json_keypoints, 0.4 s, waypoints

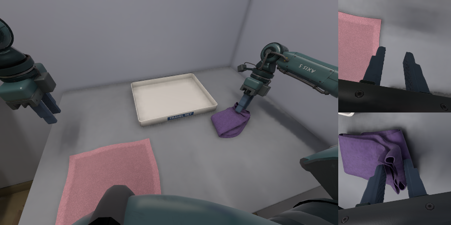R 428 -419 867, -14 33 -93, 33 -87 -36, 28. L 469 193 978, 1 -1 -100, 100 -5 1, 29. Base. Head -17 45. Camera 107 -24 1263, 68 -21 -70, -30 -96 0
{"right": {"points": [445.4, -458.6, 978.5, 420.3, -397.8, 875.3, 436.3, -439.8, 857.9]}, "left": {"points": [467.8, 193.7, 1097.9, 493.0, 191.5, 978.2, 444.6, 193.9, 977.7]}, "base": [0.0, 0.0, 0.000], "head": [-0.301, 0.779]}

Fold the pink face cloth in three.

{"right": {"points": [455.2, -462.3, 1021.7, 430.7, -409.0, 914.4, 448.9, -451.1, 900.0]}, "left": {"points": [466.8, 193.0, 1095.8, 491.9, 190.8, 976.0, 443.5, 193.2, 975.6]}, "base": [-0.1, 0.0, 0.000], "head": [-0.302, 0.778]}
